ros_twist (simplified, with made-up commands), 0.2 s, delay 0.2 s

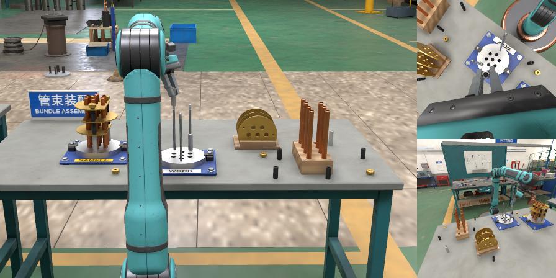R 558 -221 238, -40 -23 -88, -51 86 1, 15. Base. Camera -1176 277 680, 89 -32 -32, -34 -94 0

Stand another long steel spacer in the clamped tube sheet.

twist: {linear: {x: -0.002, y: 0.001, z: -0.217}, angular: {x: 0.00, y: 0.00, z: 0.00}}
gripper: {position: 0.000}
cmd_vel: {linear: {x: 0.000, y: 0.000}, angular: {z: 0.00}}
